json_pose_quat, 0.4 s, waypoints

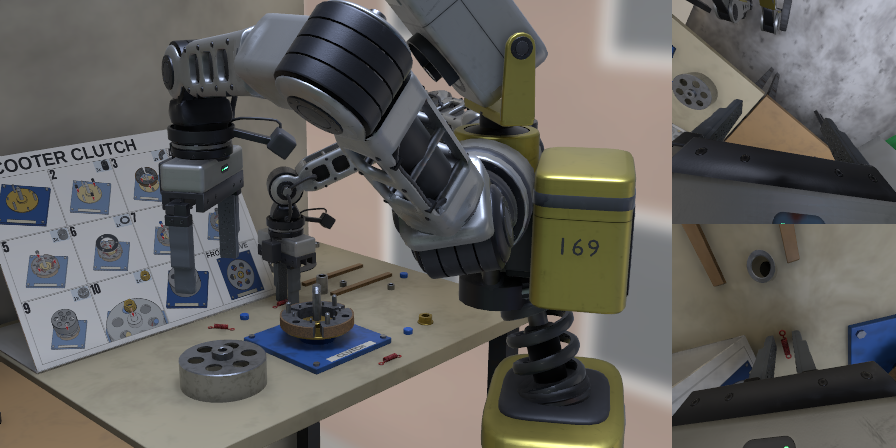R 449 -391 14, 0 0 -100, -85 53 0, 24. L 319 248 297, 0 0 -100, 0 100 0, 110. Base. Camera -76 1138 618, 26 -92 -28, -96 -27 -1
{"right": {"position": [0.449, -0.391, 0.014], "rotation": [0.002, -0.483, 0.875, 0.000], "gripper": 0.024}, "left": {"position": [0.319, 0.248, 0.297], "rotation": [0.000, 0.000, 1.000, 0.000], "gripper": 0.110}, "base": [0.000, 0.000, 0.000]}

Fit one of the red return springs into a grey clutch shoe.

{"right": {"rotation": [0.000, -0.485, 0.875, 0.000], "gripper": 0.002}}
